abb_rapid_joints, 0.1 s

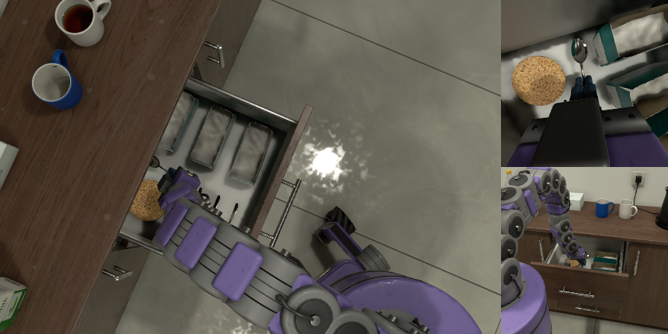R joints -18 25 -1 26 30 -9 -31, 588 125 45, 49 -7 -87, 31 -92 25, 6. Torso joints 30. Base. Camera 377 58 1592, 7 -6 -100, -61 -79 0
MoveAbsJ [-18.2,24.7,-1.1,25.8,29.6,-9.2,-31.4], vmax, fine, tool0;
g_MoveTo 6.2;
Set_torso [29.9];
Set_base [0.0,0.0,0.0];

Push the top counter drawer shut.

MoveAbsJ [-18.1,25.3,-1.1,25.3,29.5,-9.0,-31.6], vmax, fine, tool0;
g_MoveTo 0.0;
Set_base [0.0,-0.1,0.0];
